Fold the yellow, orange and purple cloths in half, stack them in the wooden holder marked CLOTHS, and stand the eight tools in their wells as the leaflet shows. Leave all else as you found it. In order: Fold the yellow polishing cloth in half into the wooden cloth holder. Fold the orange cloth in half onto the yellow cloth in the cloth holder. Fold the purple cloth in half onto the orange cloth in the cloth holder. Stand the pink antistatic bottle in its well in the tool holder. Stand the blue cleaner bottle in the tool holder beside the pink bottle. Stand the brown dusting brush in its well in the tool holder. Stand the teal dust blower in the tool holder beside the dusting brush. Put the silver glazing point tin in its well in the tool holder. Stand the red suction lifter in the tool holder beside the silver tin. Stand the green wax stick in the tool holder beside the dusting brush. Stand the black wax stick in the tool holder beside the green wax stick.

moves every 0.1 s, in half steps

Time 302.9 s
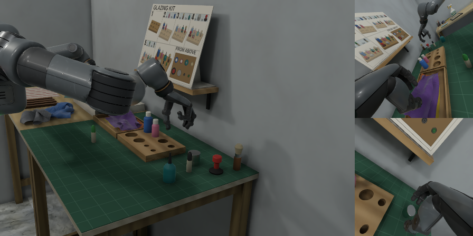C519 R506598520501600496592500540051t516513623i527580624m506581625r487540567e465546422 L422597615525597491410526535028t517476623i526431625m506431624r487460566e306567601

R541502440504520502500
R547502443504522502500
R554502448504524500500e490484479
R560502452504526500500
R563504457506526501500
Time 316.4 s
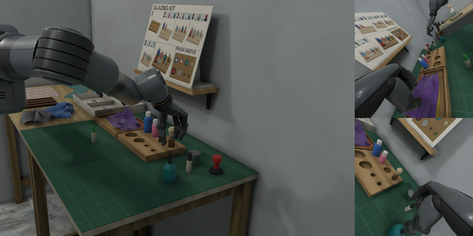C519 R499600494506600496563500578054t516511624i527582625m506582625r487540566e448523399 L422596615525597491410526535028t517476623i526431625m506431624r487460566e306567601

R497516455498492498500
R497520470498494500500
R498520480
R499516488
hold
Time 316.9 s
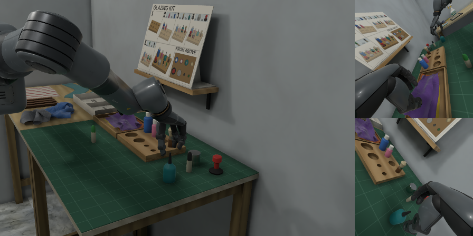C519 R499604486507600495559500581054t516511624i527582625m506582625r487540566e444519396 L422597615525597491410526535028t517476623i526431625m506431624r487460566e306567601

R500502500
hold
hold
R500506500
R498512502
R498520502
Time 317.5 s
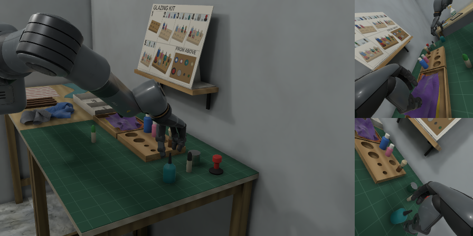C519 R499606486507600495559500581054t516511624i527582625m506582625r487540566e444520397 L422597615525597491410526535028t517476623i526431625m506431624r487460566e306567601

R498526500
R498530500
R500530500
R500532500
R498532500
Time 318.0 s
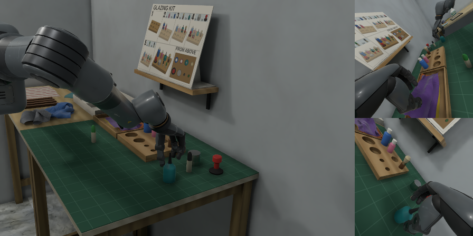C519 R499614486507600494559500581054t516511624i527582625m506582625r487540566e446526397 L422597615525597491410526535028t517476623i526431625m506431624r487460566e306567601

R500530500
R500528500
R498524500
R500516500
R500506500
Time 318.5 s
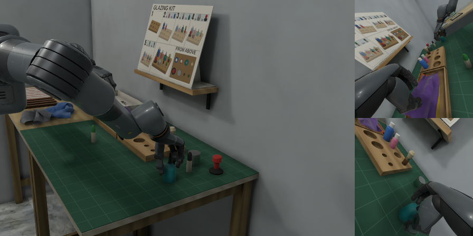C519 R499621487507600495559500581054t516511624i527582625m506582625r487540566e447531397 L422597615525597491410526535028t517476623i526431625m506431624r487460566e306567601

hold
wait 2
Rt500503500i500497500m500497500
Rt500505500i500495500m500495500
Rm500495500
Rt500504500i500495500m500495500
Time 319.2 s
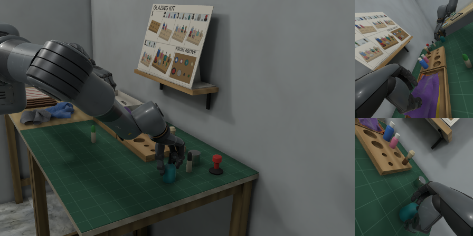C519 R499621486507600495559500581047t517515624i526578625m506578625r487540566e447531397 L422597615525597491410526535028t517476623i526431625m506431624r487460566e306567601

Rt500504500i500495500m500495500
Rt500504500i500495500m500495500
Rt500504500i500495500m500495500
Rt500505500i500495500m500495500
Rt500505500i500495500m500495500
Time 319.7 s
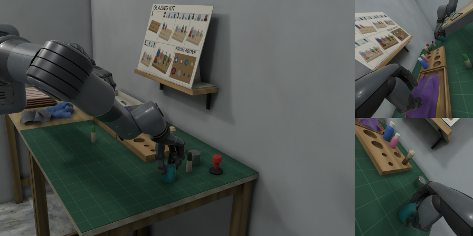C519 R499621486507600495559500581035t517519624i526571625m506571625r487540566e447531397 L422597615525597491410526535028t517476623i526431625m506431624r487460566e306567601

Rt500500499i500495500m500501500
Rt500504499i500499500m500498499
Rt501509498i500498499m500497498r500500498
Rm500496499r500500497
Rt501507499m500497499
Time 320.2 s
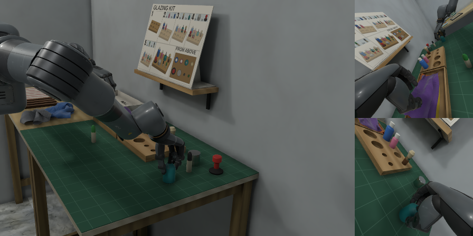C519 R499621486507600495559500581032t517521623i526569625m506570624r487540565e447531397 L422597615525597491410526535028t517476623i526431625m506431624r487460566e306567601

Rr500500497
Rr500500497
R500500500
Rr500501497
R500494500i500497499
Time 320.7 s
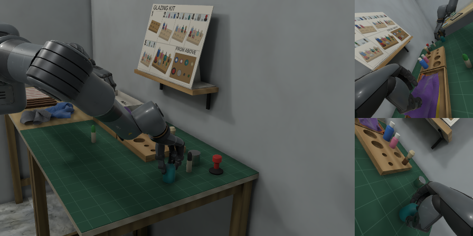C519 R499621486507600495559500581031t517522623i526569624m506570624r487541560e447531397 L422597615525597491410526535028t517476623i526431625m506431624r487460566e306567601

R500486502m500497499
R499476506500500502500t500506499r500501499
R495468509r500501499
R492462519
R487460531500500502500r500500499
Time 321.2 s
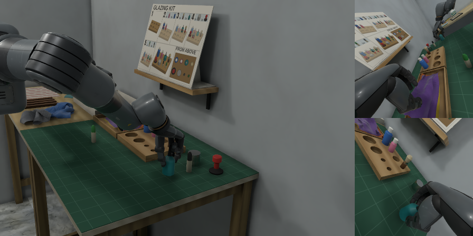C519 R498614489506600494559501581030t517523623i526569624m506570624r487542558e447527397 L422597615524597491410526535028t517476623i526431625m506431624r487460566e306567601

R479462546e513498511
R473468559t500506499i500497500m500497499r500500499e522514521
R473478563
R473486561
R475490562t501507499m500496499
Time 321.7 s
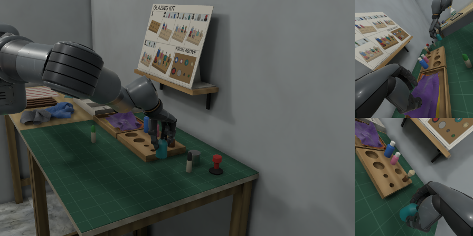C519 R491607504505600494559501581029t516523623i525568624m506569624r487542557e453532403 L422597615524597491410526535028t517476623i526431625m506431624r487460566e306567601

R473492563
R472494567
R475496566
R477498566
R479498566
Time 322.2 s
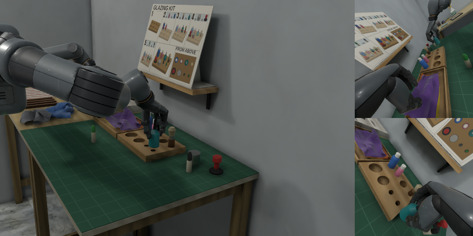C519 R484606521505600494559501581029t517523623i525568624m506569624r487542557e460545414 L422597615524597491410526535028t517476623i526431625m506431624r487460566e306567601

R480500568500498500500e527532561
R486502569
R490504571
R498508570
R513510562
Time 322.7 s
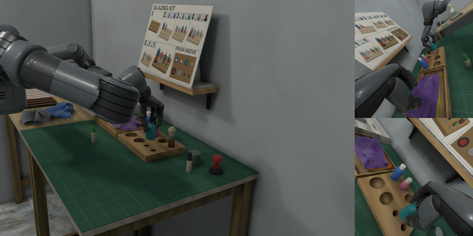C519 R480607540505600494559502581029t517524623i525568624m506569624r487542557e466554432 L422597615524597491410526535028t517476623i526431625m506431624r487460566e306567601

R526510553t500506499i500496499m500496500r500501499
R537508548
R542512541
R535516530
R524518521
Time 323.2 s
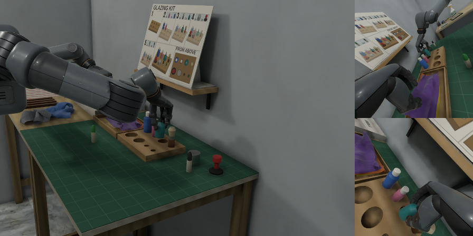C519 R489610553505600494559502581028t517523623i525568624m506568625r486543556e468557445 L422597615524597491410526535028t517476623i526431625m506431624r487460566e306567601

R515516510
R510512503
R504508502
R500506502
hold
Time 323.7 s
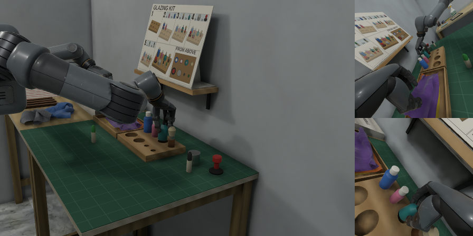C519 R491613555505600494559502581028t517523623i525568624m506568625r486543556e467559447 L422597615524597491410526535028t517476623i526431625m506431624r487460566e306567601

hold
R500498498
hold
hold
hold
R500500500498500498500
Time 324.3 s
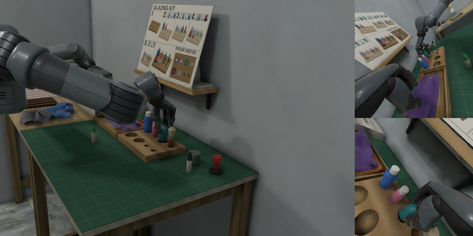C519 R491613554505600494559501581028t517523623i525568624m506568625r486543556e467559447 L422597615525597491410526535028t517476623i526431625m506431624r487460566e306567601

R500500498498500496500t500505500i500498500m500497499r500499501
R498500498501500494500
Rt500504499m500498499r500499502
R500502498
hold
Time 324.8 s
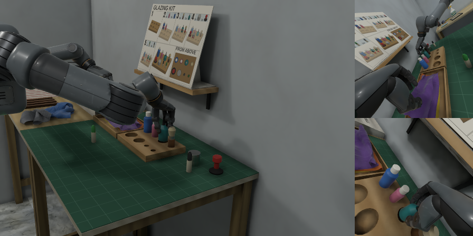C519 R491614554508599494559500581029t517523623i525568625m506569624r487542558e467559446 L422597615525597491410526535028t517476623i526431625m506431624r487460566e306567601

Rr500500501
hold
hold
R498500502t500504500r500499501e504492504
Re502496504
R500502502i500499500
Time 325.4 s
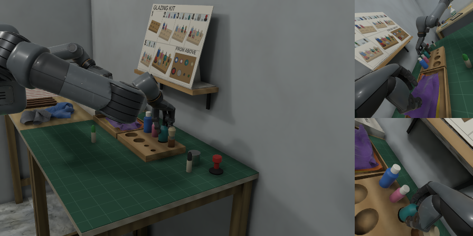C519 R491614554509599494559500581029t516522624i525568625m506569624r487541560e467559447 L422596615525597491410526535028t517476623i526431625m506431624r487460566e306567601

R498504500
R500506500
R500506500
R500508500
R500512500
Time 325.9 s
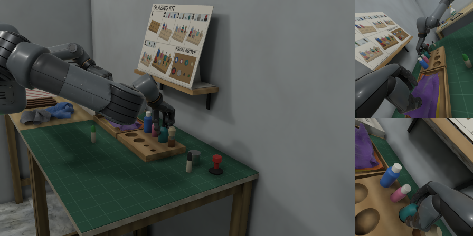C519 R491615554508599494559500581030t516522624i525568625m506569624r487541560e467560447 L422597615525597491410526535028t517476623i526431625m506431624r487460566e306567601

R500514500
R500512500
R498510500
R498510500
R500506500
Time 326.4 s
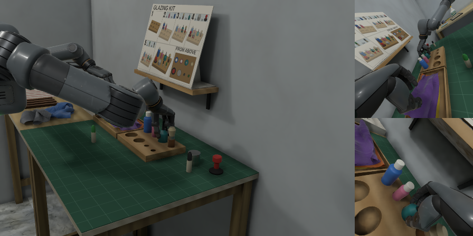C519 R491619554508599494559500581030t516522624i525568625m506569624r487541560e466561447 L422597615525597491410526535028t517476623i526431625m506431624r487460566e306567601

R500504500
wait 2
Rt501503499m500499499
Rt500501500i500499500m500499500
R498502498t500499500i500501500m500501500
Rt500499500i500502500m500501500
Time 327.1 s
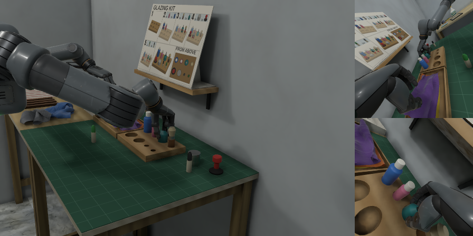C519 R491619554509599494559500581031t516521624i525569625m506570624r487541560e466562447 L422597615525597491410526535028t517476623i526431625m506431624r487460566e306567601

Rt500498500i500503500m500502500
Rt500497500i500503500m500503500
Rt500495500i501507500m500506500r500500501
Rt501490500i501511500m500511500r500499504
Rt501490500i501511500m500511500r500499505
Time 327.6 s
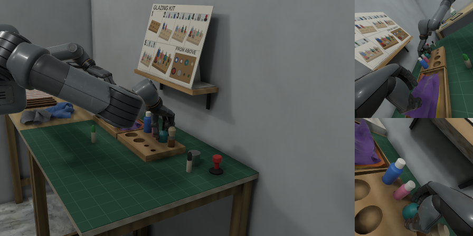C519 R491619554508599494559500581048t516514624i526578625m506579624r487540562e466562447 L422597615525597491410526535028t517476623i526431625m506431624r487460566e306567601

Rt501493500i501508500r500499505
Rt500497500
Rr500500502
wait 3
R500500498
R498500498
R498500498
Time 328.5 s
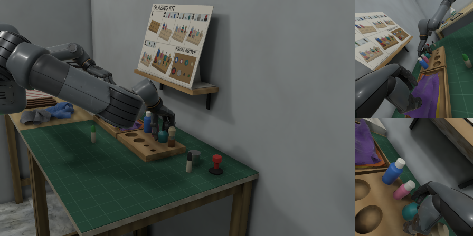C519 R491619554508599494559500581058t517509624i527584625m506584624r487540566e466562447 L422597615525597491410526535028t517476623i526431625m506431624r487460566e306567601

R498498498
R500494498
R500486500
R500474500
R500462500
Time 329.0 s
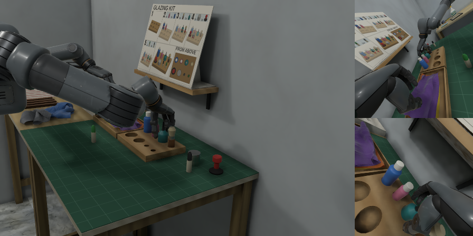C519 R491616554508599494559500581058t517509624i527584625m506584624r487540566e467560446 L422597615524597491410526535028t517476623i526431625m506431624r487460566e306567601

R502446498e510470497
R502438496500502502500e511468495
R503438492502506504500e509470491
R508450485503510506500
R519468472504514504500
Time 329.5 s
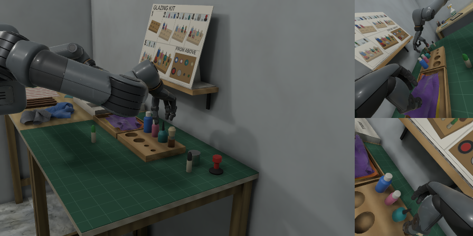C519 R492601552506600496562500578058t517509624i527584625m506584624r487540566e469553444 L422597615525597491410526535028t517476623i526431625m506431624r487460566e306567601

R529490457504518504500
R540498444502522502500
R547498437502524502500
R547500439502526502500
R547504443502526502500e492490465
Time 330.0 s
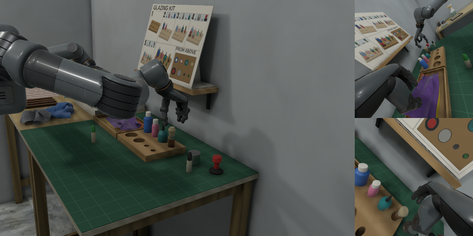C519 R502600538502600497577500564058t517509624i527584625m506584624r487540566e467551433 L422596615525597491410526535028t517476623i526431625m506431624r487460566e306567601

R548506445502526502500e493488471
R550510447504526502500e493490473
R550514451502526500500e492500479
R545516455502522500500e494502485
R536522462502516500500
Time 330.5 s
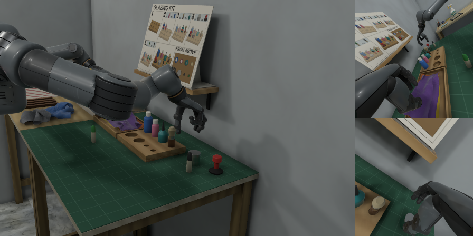C519 R516603524500600500590500544058t517509624i527584625m506584624r487540566e465550426 L422596615525597491410526535028t517476623i526431625m506431624r487460566e306567601

R528528469500512500500
R517536476500508500500
R512538485500506500500
R505532491
R503522494
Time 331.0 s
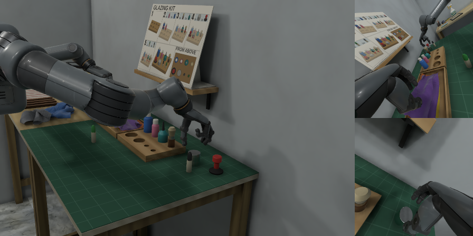C519 R521611518500600500593500537058t517509624i527584625m506584624r487540566e464553425 L422597615525597491410526535028t517476623i526431625m506431624r487460566e306567601

hold
hold
hold
R500506500
R500514500
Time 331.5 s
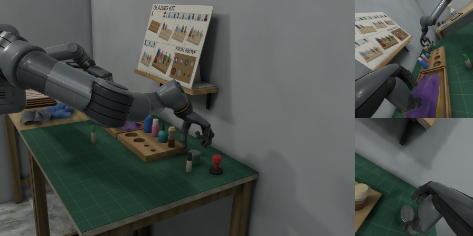C519 R521614518500600500593500538058t517509624i527584625m506584624r487540566e464554425 L422597615525597491410526535028t517476623i526431625m506431624r487460566e306567601

R500522500
R500524500
R498526500
R498524500
R500520500
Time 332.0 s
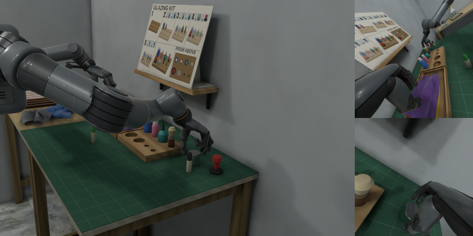C519 R521620518500600500593500538058t517509624i527584625m506584624r487540566e463557426 L422597615525597491410526535028t517476623i526431625m506431624r487460566e306567601

R500516500
R500510500
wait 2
Rt500503500i500498500m500497500
Rt500505500i500495500m500495500
hold
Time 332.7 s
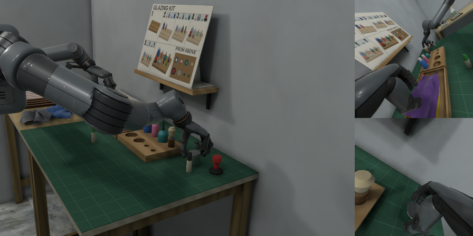C519 R521622518500600500593500537054t517511624i527582625m506582624r487540566e463558426 L422597615525597491410526535028t517476623i526431625m506431624r487460566e306567601

Rt500504500i500495500m500495500
Rt500504500i500495500m500495500
Ri500495500m500495500
Rt500504500i500495500m500495500
Rt500504500i499494500m500495500
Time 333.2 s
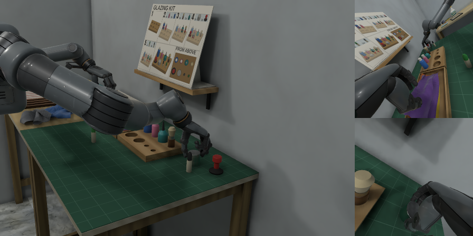C519 R521622518500600500593500537042t517516624i526575625m506575624r487540566e463558426 L422597615525597491410526535028t517476623i526431625m506431624r487460566e306567601

Rt500500499i499494500m500501500
Rt500502500i500499500m500499500
Rt500506499i500498499m500498499r500500499
Rt501510499i500498499m500496499r500500497
Rt501508499m500497499
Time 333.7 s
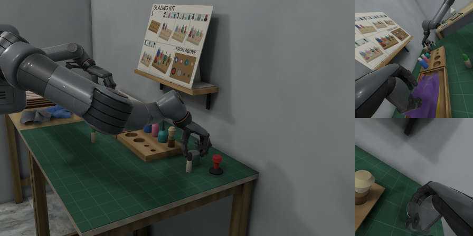C519 R521622518500600500593500537039t517517624i526573625m506573624r487540565e463558426 L422597615525597491410526535028t517476623i526431625m506431624r487460566e306567601

Rr500500497
Rr500500497
Ri500496499r500500497
Rt500507499m500497499r500500497
R500498500t500508499r500500497
